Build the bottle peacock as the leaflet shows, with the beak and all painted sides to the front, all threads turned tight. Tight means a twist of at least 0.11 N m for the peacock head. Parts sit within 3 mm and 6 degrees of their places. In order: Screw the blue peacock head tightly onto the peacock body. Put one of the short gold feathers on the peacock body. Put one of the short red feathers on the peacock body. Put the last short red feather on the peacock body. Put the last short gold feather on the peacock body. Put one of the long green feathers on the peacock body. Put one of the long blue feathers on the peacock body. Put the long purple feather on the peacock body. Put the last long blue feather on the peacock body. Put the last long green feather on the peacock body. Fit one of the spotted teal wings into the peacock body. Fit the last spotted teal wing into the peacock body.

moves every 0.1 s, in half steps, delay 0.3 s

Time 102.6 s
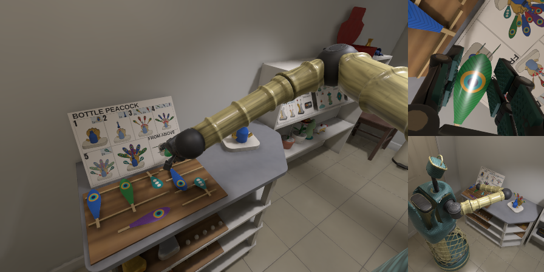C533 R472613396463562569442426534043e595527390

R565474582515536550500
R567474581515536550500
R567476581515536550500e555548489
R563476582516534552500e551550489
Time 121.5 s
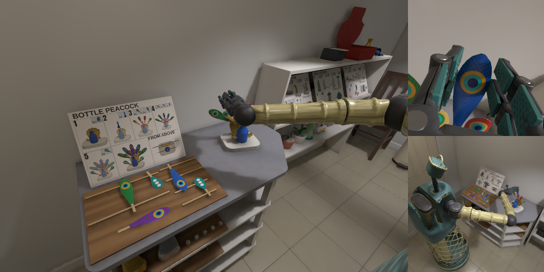C533 R530586467480509598585453522042e654556376

R504508499
R504506499
R504506499
R500500500500500500500
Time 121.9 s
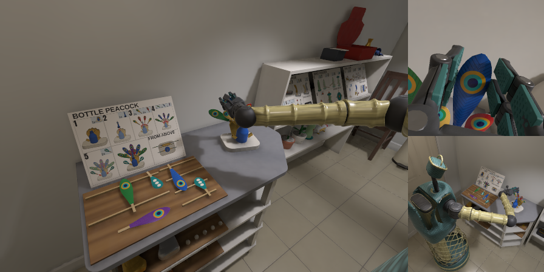C533 R531588468480509598585453522042e655556376

hold
hold
hold
hold
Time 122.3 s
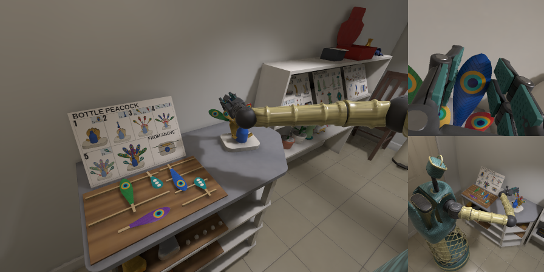C533 R531588467479508598585453522042e655557376

hold
R500500500499500498510
R500500500499500498508
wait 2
R497498497498500501500
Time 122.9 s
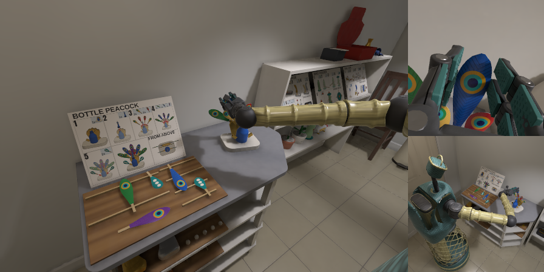C533 R531588468479509597585453522047e655556376

R493496475491498506500
R489494449481496515500
R473504420467498525500
R453522401455498533500
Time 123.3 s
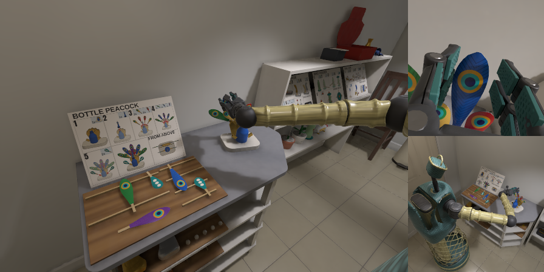C533 R531588467479510597586454523051e655556376

R440536392450500536500
R438538392450504536500e477520508
R438540390447508535500e468528511
R439540394449512532500
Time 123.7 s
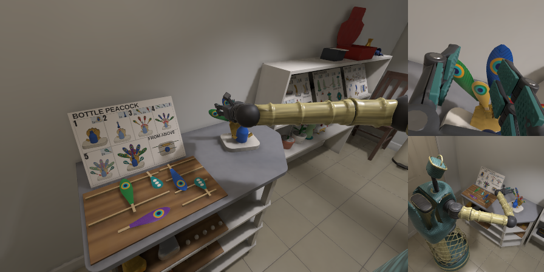C533 R524591449473531591592480534051e657555375

R436540393450518530500
R439540394451522525500
R438542392450524524500e434544516
R438542392450526522500
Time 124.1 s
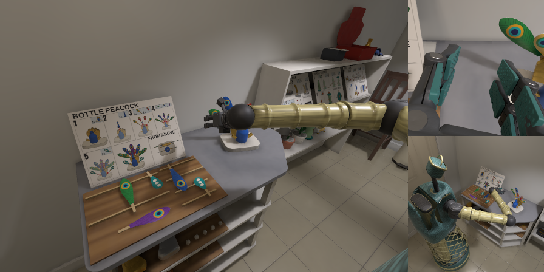C533 R511600425468555577595517527051e651560377

R438542392451530517500
R439540394454534512500
R439542394455538510500e404558505
R438544392454540506500e398566498
